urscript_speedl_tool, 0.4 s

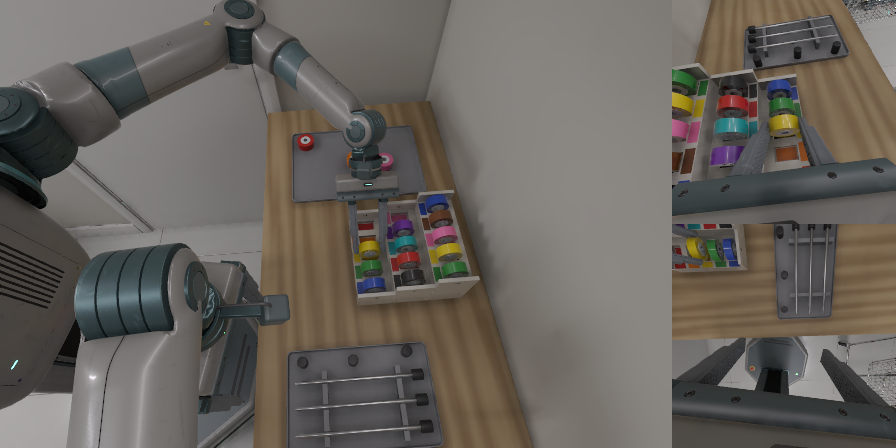R -151 495 71, 0 100 0, -11 0 -99, 128. L 52 679 310, 5 77 -64, -100 0 -7, 49. Base. Camera 1556, -3 88 48, 100 3 0

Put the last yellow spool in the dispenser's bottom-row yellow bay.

speedl(in_tool([0.000, 0.000, 0.000, 0.00, 0.00, 0.00]), a=5) # right
rq_move(0) # right
speedl(in_tool([-0.005, -0.007, 0.010, -0.01, 0.02, -0.01]), a=5) # left
rq_move(166) # left
set_base([0.000, 0.000, 0.000])
